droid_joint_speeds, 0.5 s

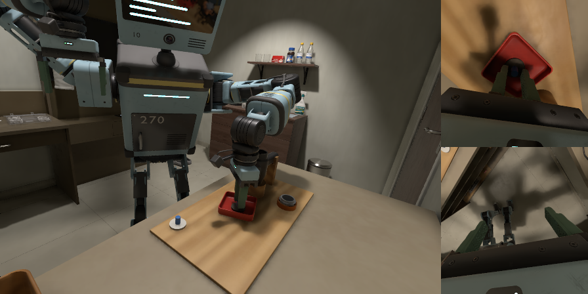R joints 20 134 39 124 138 -83 50, 349 -255 308, 0 0 -100, 0 -100 0, 110. L joints 133 28 -116 91 -79 70 140, 549 154 39, 0 1 -100, -99 16 0, 26. Torso joints 363. Base. Camera 1013 -116 375, -87 37 -32, 36 93 9

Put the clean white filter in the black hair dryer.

[0.00, 0.00, 0.00, 0.00, 0.00, 0.00, 0.00, 0.00, 0.08, -0.28, 0.16, -0.21, 0.16, 0.18, 0.06, 0.71, 0.000, 0.000, 0.000, 0.000]
